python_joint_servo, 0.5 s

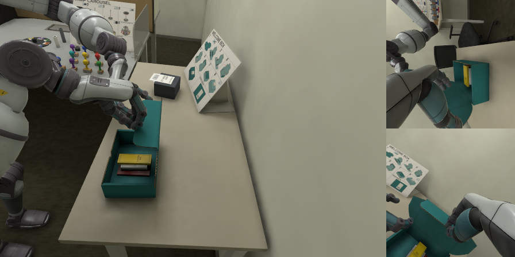R joints 63 31 -41 122 18 -82 41, 723 -46 995, 31 7 -95, 92 21 32, 0, tips 21 49 153, 30 65 155, 6 61 153. L joints 70 59 -61 113 95 -26 -102, 711 127 917, 79 -30 -53, 35 94 0, 91, tips 21 -2 153, 29 -113 155, 5 -113 155. Torso joints 461. Base. Camera 839 -487 1384, 9 74 -67, 99 -2 11
right.servo_j([1.108, 0.535, -0.722, 2.136, 0.306, -1.422, 0.718])
right.gripper.move(0.000)
right.move_thumb(0.021, 0.049, 0.153)
right.move_index(0.030, 0.065, 0.155)
right.move_middle(0.006, 0.061, 0.153)
left.servo_j([1.216, 1.031, -1.065, 1.970, 1.661, -0.462, -1.783])
left.gripper.move(0.091)
left.move_thumb(0.021, -0.002, 0.153)
left.move_index(0.029, -0.113, 0.155)
left.move_middle(0.005, -0.113, 0.155)
torso.move(0.461)
base.move(0.000, 0.000, 0.000)

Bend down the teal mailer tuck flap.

right.servo_j([1.042, 0.534, -0.744, 2.073, 0.231, -1.303, 0.716])
right.move_thumb(0.021, 0.051, 0.152)
right.move_index(0.030, 0.063, 0.154)
right.move_middle(0.006, 0.063, 0.154)
left.servo_j([1.216, 1.031, -1.065, 1.969, 1.659, -0.462, -1.782])
left.move_thumb(0.022, -0.003, 0.153)
left.move_index(0.029, -0.114, 0.155)
left.move_middle(0.005, -0.114, 0.155)
